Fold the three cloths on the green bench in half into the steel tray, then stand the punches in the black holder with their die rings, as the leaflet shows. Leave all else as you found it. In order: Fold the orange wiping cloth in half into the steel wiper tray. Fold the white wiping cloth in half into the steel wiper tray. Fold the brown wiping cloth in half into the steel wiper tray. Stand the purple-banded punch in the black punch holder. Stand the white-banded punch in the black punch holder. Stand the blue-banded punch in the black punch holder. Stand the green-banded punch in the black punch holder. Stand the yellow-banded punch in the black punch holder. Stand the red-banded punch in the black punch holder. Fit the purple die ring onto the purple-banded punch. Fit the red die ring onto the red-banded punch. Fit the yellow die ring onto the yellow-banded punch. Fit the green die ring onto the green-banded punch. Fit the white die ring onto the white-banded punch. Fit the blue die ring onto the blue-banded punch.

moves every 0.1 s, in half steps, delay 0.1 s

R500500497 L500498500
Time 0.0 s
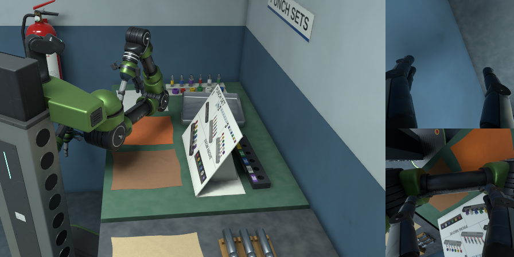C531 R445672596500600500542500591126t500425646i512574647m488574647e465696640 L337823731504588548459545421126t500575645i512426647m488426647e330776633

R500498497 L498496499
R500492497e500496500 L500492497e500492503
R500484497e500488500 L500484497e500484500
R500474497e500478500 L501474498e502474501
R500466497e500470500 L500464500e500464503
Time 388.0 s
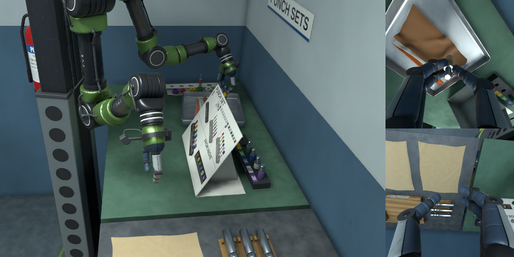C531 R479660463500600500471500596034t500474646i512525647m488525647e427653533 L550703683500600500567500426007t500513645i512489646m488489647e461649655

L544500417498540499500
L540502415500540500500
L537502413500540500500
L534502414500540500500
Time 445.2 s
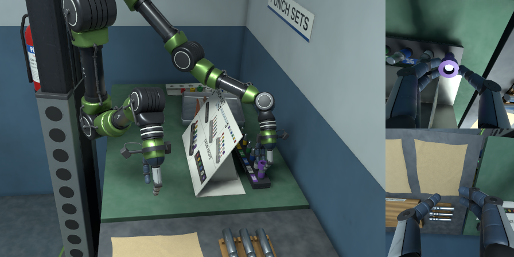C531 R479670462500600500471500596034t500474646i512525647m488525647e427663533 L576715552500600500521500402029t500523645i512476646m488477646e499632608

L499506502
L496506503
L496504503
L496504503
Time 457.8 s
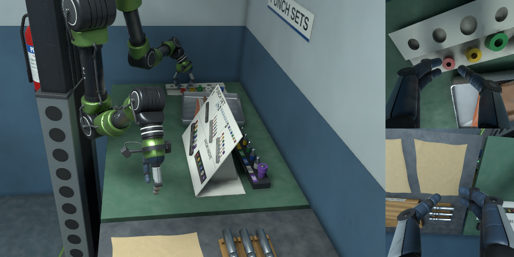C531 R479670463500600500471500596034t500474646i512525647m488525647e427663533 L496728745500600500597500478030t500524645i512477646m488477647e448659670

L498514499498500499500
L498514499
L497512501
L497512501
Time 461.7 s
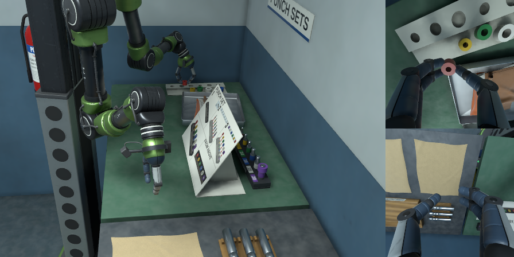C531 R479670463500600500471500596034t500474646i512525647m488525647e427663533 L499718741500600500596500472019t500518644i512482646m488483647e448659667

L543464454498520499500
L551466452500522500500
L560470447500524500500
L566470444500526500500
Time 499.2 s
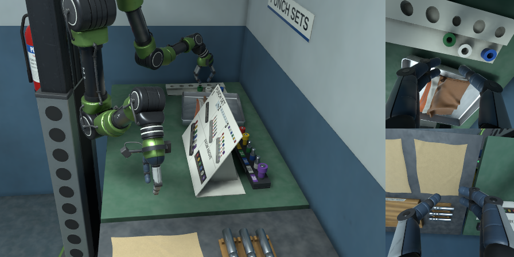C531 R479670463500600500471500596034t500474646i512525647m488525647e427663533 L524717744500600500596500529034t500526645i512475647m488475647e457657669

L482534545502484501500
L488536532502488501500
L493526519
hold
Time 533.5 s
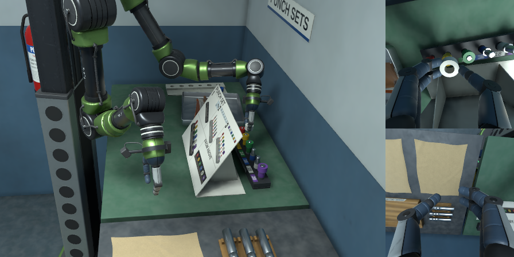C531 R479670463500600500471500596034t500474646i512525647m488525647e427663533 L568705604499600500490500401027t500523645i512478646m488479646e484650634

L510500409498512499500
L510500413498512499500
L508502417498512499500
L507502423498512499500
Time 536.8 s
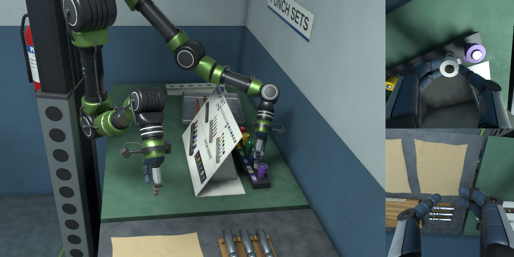C531 R479670462500600500471500596034t500474646i512525647m488525647e427663533 L573713567499600500470499405027t500523645i512478646m488479646e502633615

L498504504
L498504504
L496506503
L497506501
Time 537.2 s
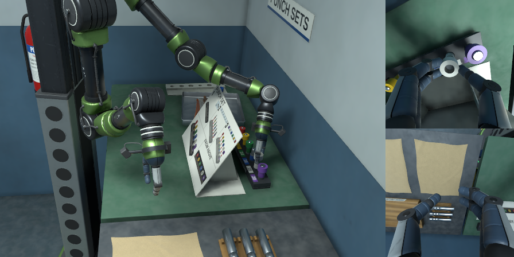C531 R479670462500600500471500596034t500474646i512525647m488525647e427663533 L573714567500600500470499405027t500523645i512478646m488479646e502632615

L497506501
L497504501
L496504503
L496506503
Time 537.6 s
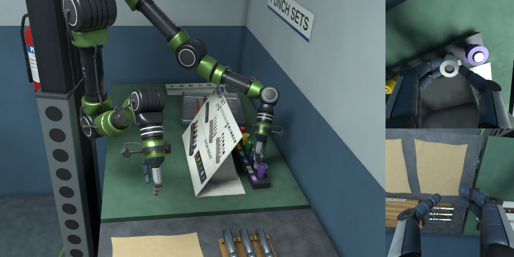C531 R479670462500600500471500596034t500474646i512525647m488525647e427663533 L573715567500600500470499405027t500523645i512478646m488479646e503631615

L496506503
L498506504
L496506503
L498506504
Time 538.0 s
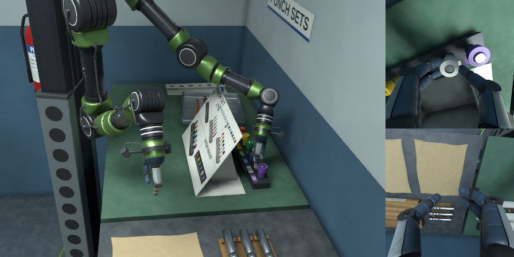C531 R479670462500600500471500596034t500474646i512525647m488525647e427663533 L573717567500600500470499405027t500523645i512478646m488479646e504630614

L499504502
L497504501
L496504503
L496508503
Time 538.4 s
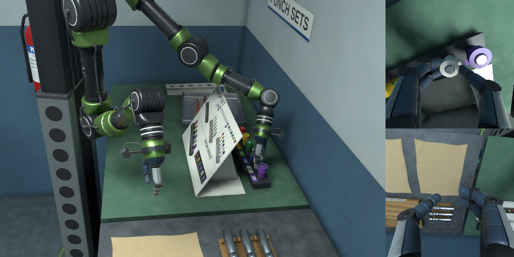C531 R479670462500600500471500596034t500474646i512525647m488525647e427663533 L573718567500600499470499405027t500523645i512478646m488479646e505629614

L496498503
L496496503m500507498
hold
hold
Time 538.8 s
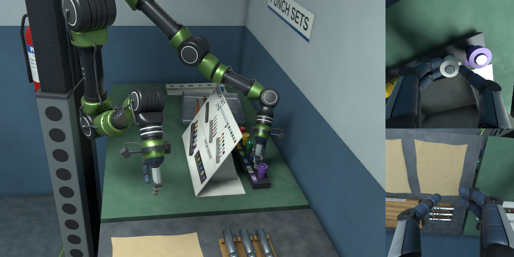C531 R479670463500600500471500596034t500474646i512525647m488525647e427663533 L573718566500600499470499405027t500524645i512479646m488480646e505628614

hold
hold
L496498503t500489497i500510497
L496498503t500495499i500505499m500503500
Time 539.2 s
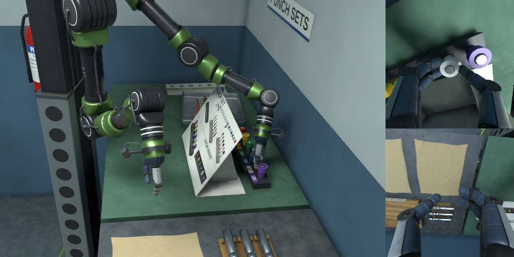C531 R479670462500600500471500596034t500474646i512525647m488525647e427663533 L573718566500600500470499405027t500524645i512478646m488479646e505629614

Lt500501500i500499500m500499500
Lt500502500i500498500m500498500
Lt500503500i500497500m500497500
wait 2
Li500499500m500497500
Li500499500
Li500499500
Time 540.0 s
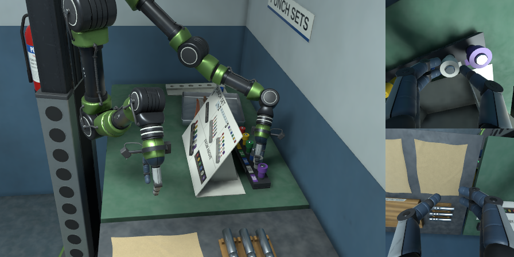C531 R479670462500600500471500596034t500474646i512525647m488525647e427663533 L573718567500600500470499405035t500527645i512475646m488475647e505629614

Li500499500
hold
Lt500501500
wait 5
L494498504
hold
hold
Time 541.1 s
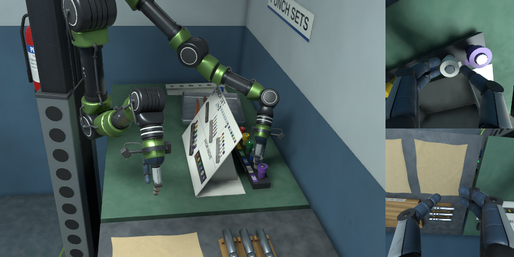C531 R479670462500600500471500596034t500474646i512525647m488525647e427663533 L573718567500600500470499405037t500528645i512474646m488474647e504629614

hold
hold
L499490502
L499482502
L499474502
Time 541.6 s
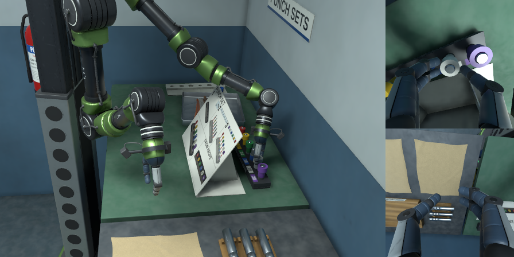C531 R479670462500600500471500596034t500474646i512525647m488525647e427663533 L573718567500600500470499405037t500528645i512474646m488474647e504630614

L496470503
L496468503
L496468503
L496470503
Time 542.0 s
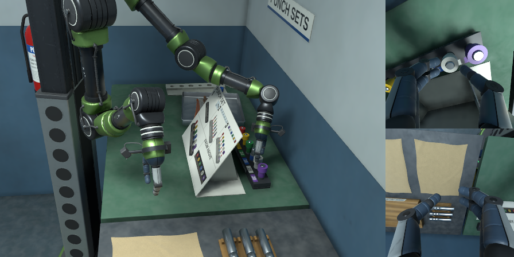C531 R479670462500600500471500596034t500474646i512525647m488525647e427663533 L573714567500600499470499405037t500528645i512474646m488474647e502633615

L496474503
hold
L499488502
hold
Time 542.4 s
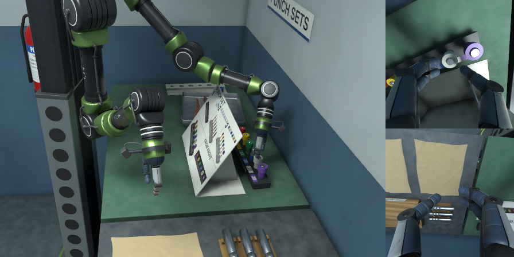C531 R479670463500600500471500596034t500474646i512525647m488525647e427663533 L573710567500600499470499405037t500528645i512474646m488474647e500634616

hold
hold
L495494518500498500500t500499500m500501500
L494490535500494500500m500501500
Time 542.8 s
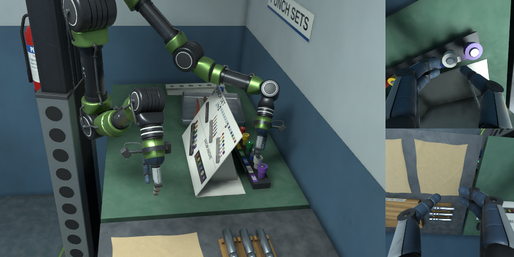C531 R479670462500600500471500596034t500474646i512525647m488525647e427663533 L573709567500600500470499405037t500528645i512474646m488474647e500634616

L495488551500490500500m500501500
L493486559500488500500m500499500
L493486563500488500500m500499500
L494488566501488498500
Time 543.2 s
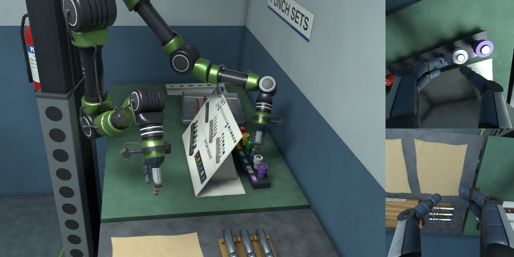C531 R479670463500600500471500596034t500474646i512525647m488525647e427663533 L572707574500600499475499403036t500527645i512474646m488474647e497639620

L493490572502488501500
L491492576502488501500
L489492580500488500500
L487494583500490500500
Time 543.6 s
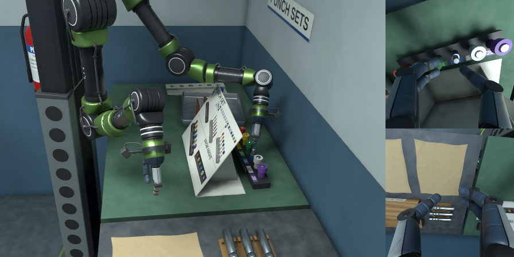C531 R479670463500600500471500596034t500474646i512525647m488525647e427663533 L571706586500600500482500402037t500527645i512474646m488473647e492644626

L485496589500490500500
L486494594500488500500
L485496597500488500500
L484494599500488500500
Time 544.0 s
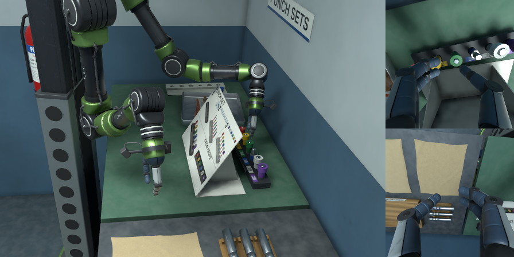C531 R479670463500600500471500596034t500474646i512525647m488525647e427663533 L570705600500600500488500401037t500527645i512474646m488473647e487649632

L483496601502488501500
L484496604502488501500
L483496606502486501500
L483496606500486500500
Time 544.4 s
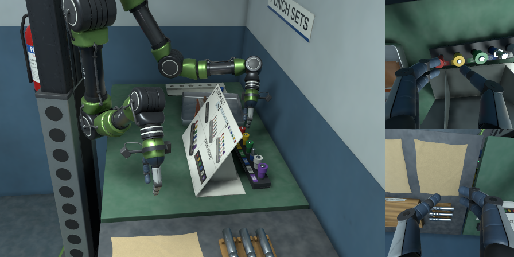C531 R479670463500600500471500596034t500474646i512525647m488525647e427663533 L567705616500600500495500400037t500527645i512474646m488473647e482652638

L485496606500486500500
L485498606500486500500
L486498603502486501500
L487498601502484501500
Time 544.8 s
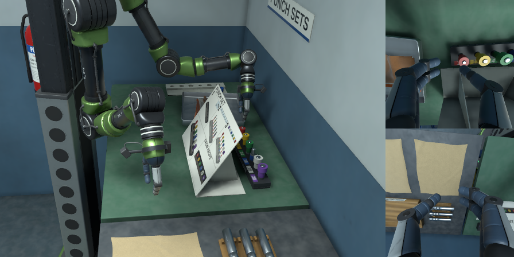C531 R479670463500600500471500596034t500474646i512525647m488525647e427663533 L565704633500600499503499400037t500527645i512474646m488473647e479654644

L489498597502480501500
L493498595500472500500
L494500591500466500500
L495500589501462498500
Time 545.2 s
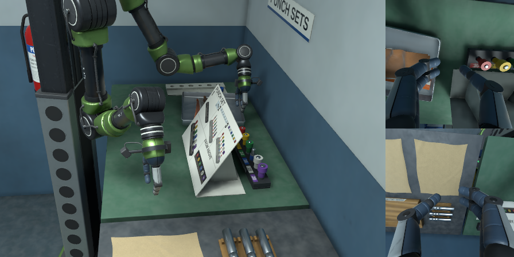C531 R479670463500600500471500596034t500474646i512525647m488525647e427663533 L564704649500600499515500401037t500527645i512474646m488473647e477654649

L496500588503460499500
L497500586503460499500
L500500585502460501500
L499500582500460500500
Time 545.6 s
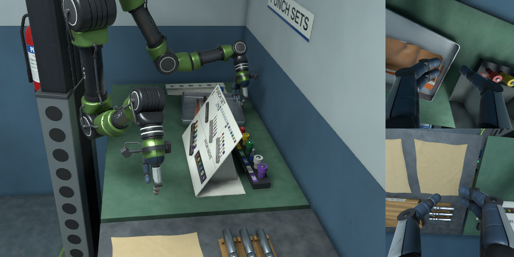C531 R479670463500600500471500596034t500474646i512525647m488525647e427663533 L563705664500600500537500407037t500527645i512474646m488473647e475655653

L500502580500458500500
L499502578500458500500
L499502578501458498500
L499502578501458498500
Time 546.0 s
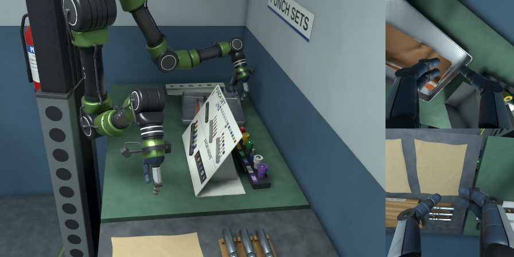C531 R479670463500600500471500596034t500474646i512525647m488525647e427663533 L564705677499600499557500418037t500527645i512474646m488473647e474654657

L497504577501458498500
L495504576502460501500
L492504574502460501500
L491502576502460501500
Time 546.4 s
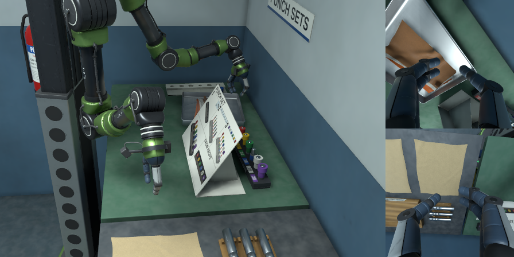C531 R479670463500600500471500596034t500474646i512525647m488525647e427663533 L564706689500600500574500433037t500527645i512474646m488473647e474654661

L488502572501460498500
L486504572501460498500
L484506568501460498500
L482506567500460500500
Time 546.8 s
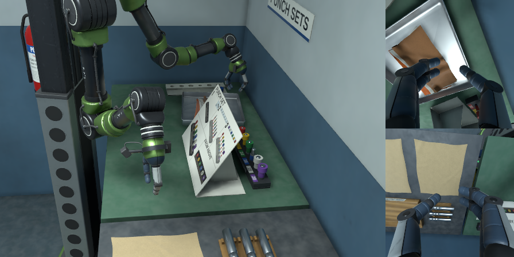C531 R479670463500600500471500596034t500474646i512525647m488525647e427663533 L562707701500600499588500452037t500527645i512474646m488473647e473653664

L480506566500462500500
L479508563502462501500
L479508563502462501500
L478510561503462499500
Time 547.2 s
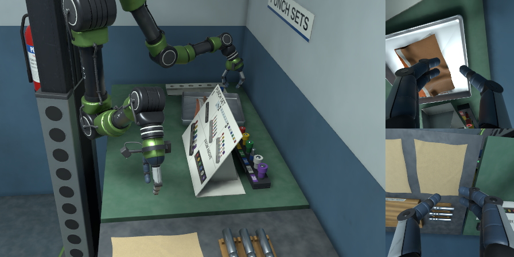C531 R479670463500600500471500596034t500474646i512525647m488525647e427663533 L559708712500600499596500472037t500527645i512474646m488473647e472653667

L478510561501464498500
L478512558501466498500
L478512558500466500500
L479512559502466501500
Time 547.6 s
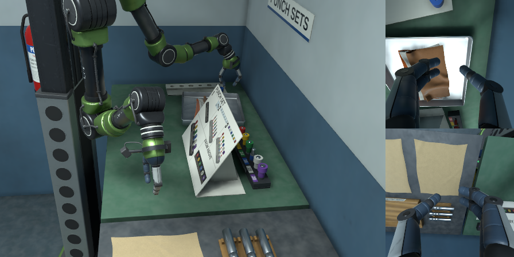C531 R479670463500600500471500596034t500474646i512525647m488525647e427663533 L556710722500600500600500492037t500527645i512474646m488473647e471653669

L480514557502468501500
L482514558502468501500
L482514558500470500500
L484514559501470498500
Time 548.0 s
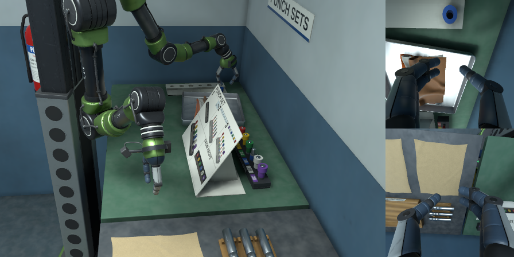C531 R479670463500600500471500596034t500474646i512525647m488525647e427663533 L553713731499600500599501510037t500527645i512474646m488473647e471652672

L484516559501472498500
L486518560503474499500
L486520563502476501500
L488524563500478500500
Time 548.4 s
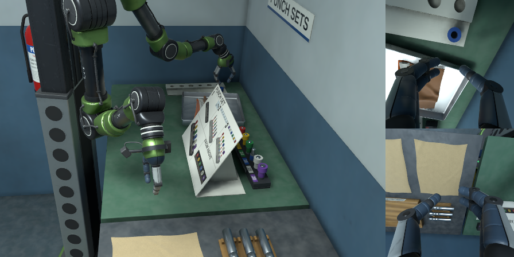C531 R479670463500600500471500596034t500474646i512525647m488525647e427663533 L551716741500600500597500526037t500527645i512474646m488473647e472649676

L491528563500478500500
L492532556500480500500
L494534544502484501500
L493534532503488499500
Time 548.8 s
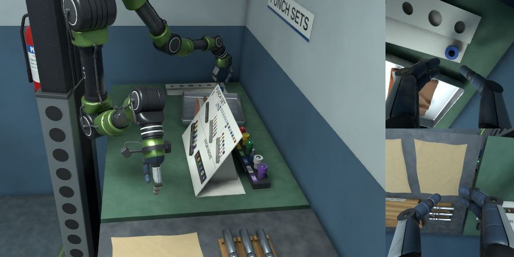C531 R479670463500600500471500596034t500474646i512525647m488525647e427663533 L550721751500600499593501537037t500527645i512474646m488473647e476644683

L495524520
hold
hold
L496500498500500500500
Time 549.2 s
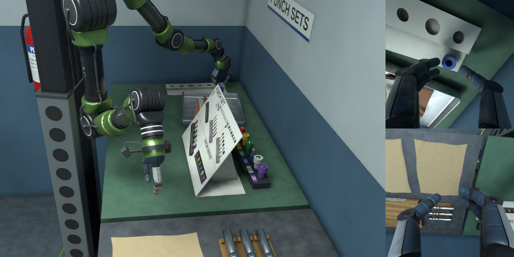C531 R479670463500600500471500596034t500474646i512525647m488525647e427663533 L549725755500600500591500541037t500527645i512474646m488473647e478641687

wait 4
L499496497
L500496496
L501498494
hold
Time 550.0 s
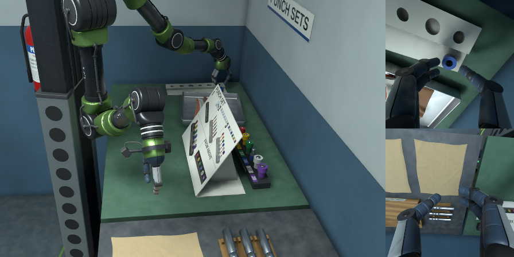C531 R479670463500600500471500596034t500474646i512525647m488525647e427663533 L549725755500600500591500541037t500527645i512474646m488473647e478641687

hold
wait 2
L498500499
L498504499
L498508499
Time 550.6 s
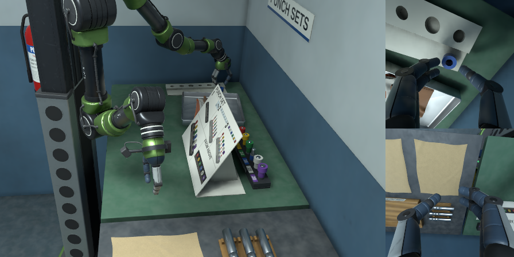C531 R479670463500600500471500596034t500474646i512525647m488525647e427663533 L550725754500600500591500541037t500527645i512474646m488473647e478641687

L498512499
L498512499
L498512499
L498512499
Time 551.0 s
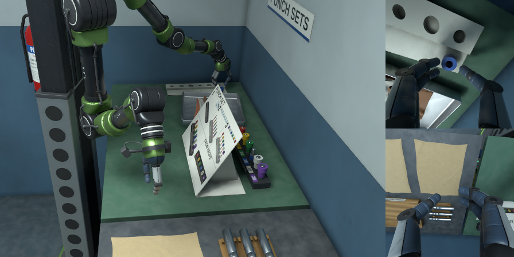C531 R479670463500600500471500596034t500474646i512525647m488525647e427663533 L550727754500600500591500541037t500527645i512474646m488473647e479640688

L496512498
L497514496
L499512497
L499512497
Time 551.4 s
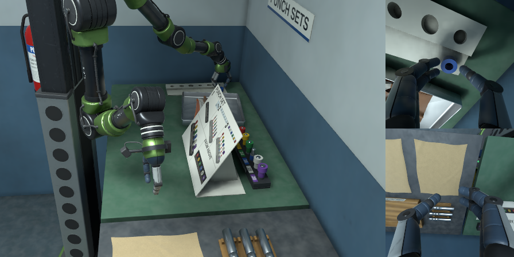C531 R479670463500600500471500596034t500474646i512525647m488525647e427663533 L549730754500600500591500541037t500527645i512474646m488473647e480638689

L498512499
hold
L498504499
hold
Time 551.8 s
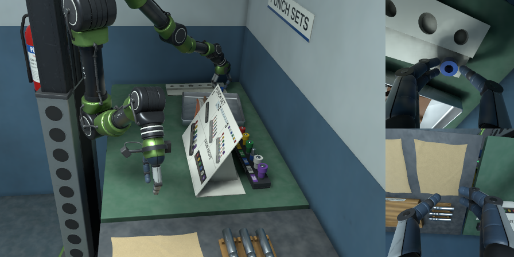C531 R479670463500600500471500596034t500474646i512525647m488525647e427663533 L550732754500600500591500541037t500527645i512474646m488473647e482636691

hold
hold
Lt500498500i500501500m500502500
Lt500495500i500504500m500505500
hold
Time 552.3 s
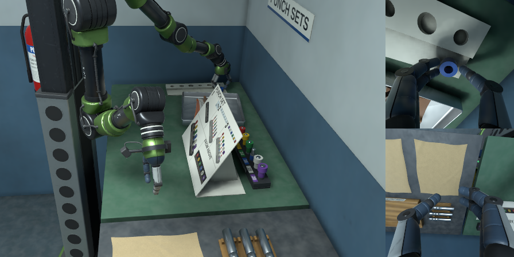C531 R479670463500600500471500596034t500474646i512525647m488525647e427663533 L550733754500600500591500541035t500526645i512474646m488474647e482635691

Lt500495500i500504500m500505500
Lt500495500i500504500m500505500
Lt500501500i500504500m500500499
Lt500497499i500502500m500503499
Lt500492497i500505498m500507498
Lt500488496i500506498m500509498
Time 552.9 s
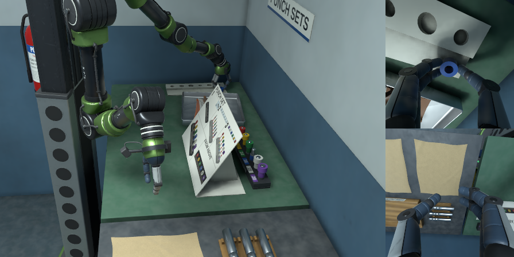C531 R479670463500600500471500596034t500474646i512525647m488525647e427663533 L550733754500600500591500541027t500523646i512478647m488478646e482635691

Lt500490497i500505498m500507498
hold
Li500506498
hold
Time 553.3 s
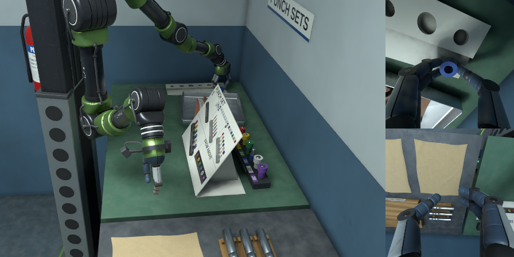C531 R479670463500600500471500596034t500474646i512525647m488525647e427663533 L550733754500600500591500541025t500521645i512478646m488479646e482635691

hold
L498490499
L498482499
L498474499
L499468497501498498500
L497466496
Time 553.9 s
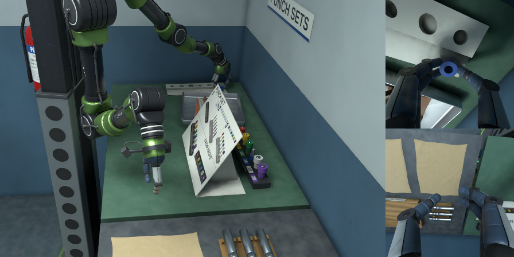C531 R479670463500600500471500596034t500474646i512525647m488525647e427663533 L550731755500600500591500541025t500521645i512478646m488479646e481637690

L497466496t500490497i500507498m500508498
L498468499t500489497i500508498m500509498
L498472499t500488496i500509497m500511497
hold
